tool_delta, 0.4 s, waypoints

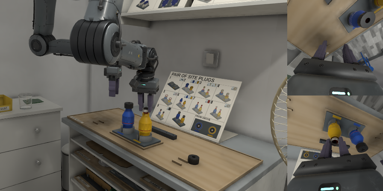R 22 240 941, 6 98 20, -95 0 30, 26. L -126 219 1108, 0 100 0, -12 0 -99, 52. Base. Camera 398, 1 20 98, 100 -6 0

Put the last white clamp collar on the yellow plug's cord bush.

R497500504500504500475 L500500500
